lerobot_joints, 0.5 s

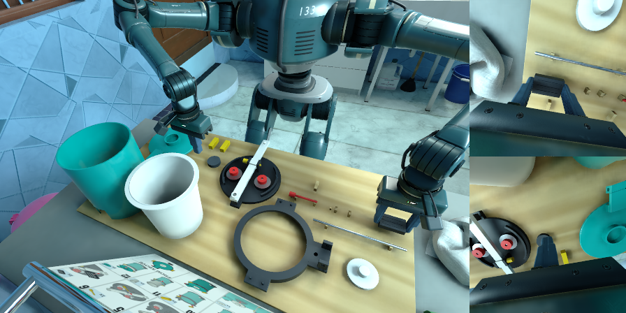R joints 109 35 -120 103 -76 69 66, 448 -154 99, -3 0 -100, -9 -100 0, 0. L joints 91 65 -108 94 -91 73 28, 461 379 42, 1 0 -100, -2 -100 0, 53. Torso joints 363. Base. Camera 874 213 583, -62 -36 -70, -42 90 -9
{"right_j1.pos": 108.9, "right_j2.pos": 34.8, "right_j3.pos": -120.4, "right_j4.pos": 102.7, "right_j5.pos": -76.4, "right_j6.pos": 69.0, "right_j7.pos": 66.2, "right_grip.pos": 0, "left_j1.pos": 91.4, "left_j2.pos": 65.1, "left_j3.pos": -107.9, "left_j4.pos": 94.2, "left_j5.pos": -91.0, "left_j6.pos": 72.6, "left_j7.pos": 28.4, "left_grip.pos": 48, "t1.pos": 363.4, "forward.pos": 0.0, "left.pos": 0.0, "turn_left.pos": 0.0}

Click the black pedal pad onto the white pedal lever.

{"right_j1.pos": 105.1, "right_j2.pos": 23.3, "right_j3.pos": -118.5, "right_j4.pos": 89.8, "right_j5.pos": -61.7, "right_j6.pos": 63.4, "right_j7.pos": 108.5, "right_grip.pos": 0, "left_j1.pos": 97.8, "left_j2.pos": 60.2, "left_j3.pos": -108.3, "left_j4.pos": 113.0, "left_j5.pos": -91.4, "left_j6.pos": 77.5, "left_j7.pos": 51.5, "left_grip.pos": 39, "t1.pos": 359.5, "forward.pos": -0.1, "left.pos": 0.1, "turn_left.pos": 0.0}
